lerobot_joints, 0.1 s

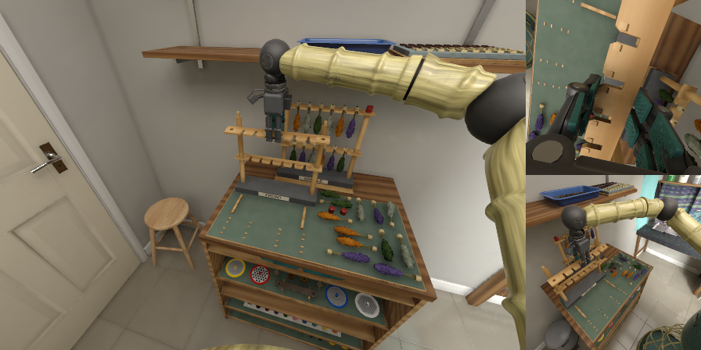R joints 113 14 84 83 106 91 -20, 780 116 342, 12 -2 -99, 99 -5 12, 43. Torso joints 645. Camera 135 18 648, 78 17 -60, 21 -98 0
{"j1.pos": 113.5, "j2.pos": 13.9, "j3.pos": 84.1, "j4.pos": 82.6, "j5.pos": 106.0, "j6.pos": 91.3, "j7.pos": -19.5, "grip.pos": 38, "t1.pos": 644.7}

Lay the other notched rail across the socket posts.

{"j1.pos": 115.4, "j2.pos": 12.9, "j3.pos": 84.7, "j4.pos": 78.5, "j5.pos": 106.4, "j6.pos": 92.7, "j7.pos": -21.6, "grip.pos": 26, "t1.pos": 644.7}
